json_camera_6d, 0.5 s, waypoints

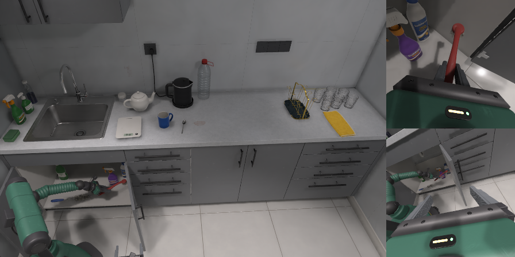R -340 636 1420, -21 -19 96, 98 0 22, 110. L -685 495 2157, 56 30 77, 56 54 -62, 24. Base. Camera 2093, 0 -75 -66
{"right": {"position": [-0.340, 0.636, 1.420], "rotation": [0.038, -0.981, -0.191, 0.976, -0.005, 0.217], "gripper": 0.110}, "left": {"position": [-0.685, 0.495, 2.157], "rotation": [0.607, -0.783, -0.135, 0.562, 0.543, -0.624], "gripper": 0.024}, "base": [0.000, 0.000, 0.000]}

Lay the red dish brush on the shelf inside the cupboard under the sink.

{"right": {"position": [-0.340, 0.636, 1.420], "rotation": [0.038, -0.981, -0.192, 0.976, -0.005, 0.217], "gripper": 0.110}, "left": {"position": [-0.696, 0.526, 2.273], "rotation": [0.594, -0.791, -0.147, 0.570, 0.543, -0.616], "gripper": 0.019}, "base": [0.000, 0.000, 0.000]}
